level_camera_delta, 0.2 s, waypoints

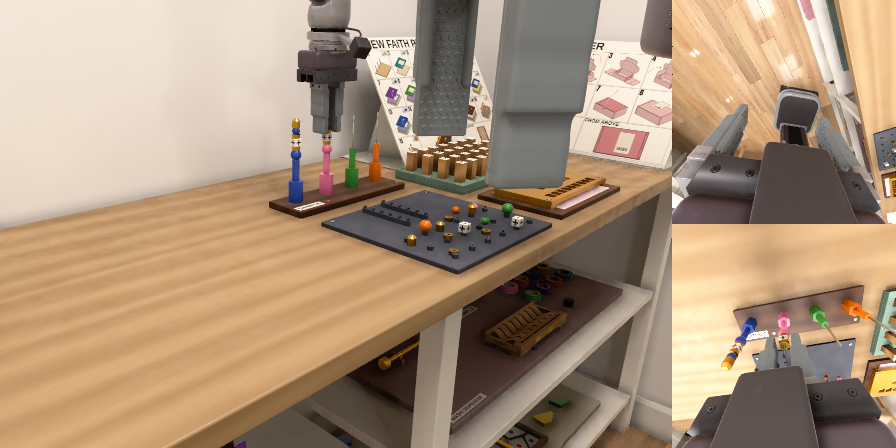R -11 178 1012, 0 100 0, 70 0 72, 20. L 66 49 273, 0 100 0, -15 0 99, 94. Base. Camera 303, 1 33 94, 100 -3 0

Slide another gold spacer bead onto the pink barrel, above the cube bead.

R503500497500500500507 L500500500500500500500 B500500500
